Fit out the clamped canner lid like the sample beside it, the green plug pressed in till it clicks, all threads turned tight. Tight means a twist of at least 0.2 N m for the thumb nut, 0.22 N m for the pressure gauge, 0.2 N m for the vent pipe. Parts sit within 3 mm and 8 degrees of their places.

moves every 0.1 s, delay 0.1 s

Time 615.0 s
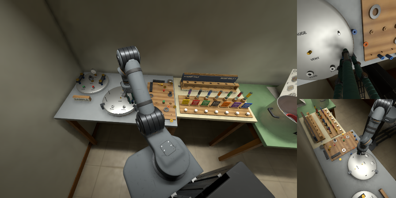C552 R468695394507600494590496543035e478577362 E472551

hold
hold
R499487501
R499475502500499500500
R499468503501497501500
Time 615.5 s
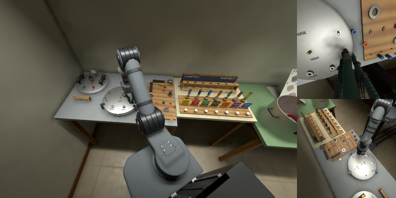C552 R467691394507600494590496544035e479574360 E472551

R502470504500494502500
R512483511500488504500
R522500520500481507500
R531515526501474510500
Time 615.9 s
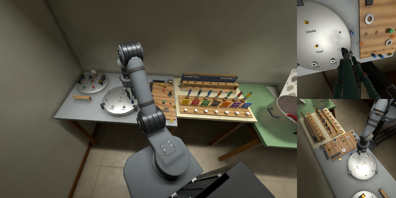C552 R471682398503600496583499555035e486570360 E472551

R534524529503470511500
R531527525504472510500
R523525520504477508500
R513521513503485506500
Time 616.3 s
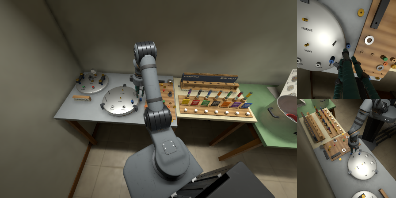C552 R482690407491600498558507581035e498575368 E472551

R505517506502492503500
R501510502501496501500
R500504500
R501501500
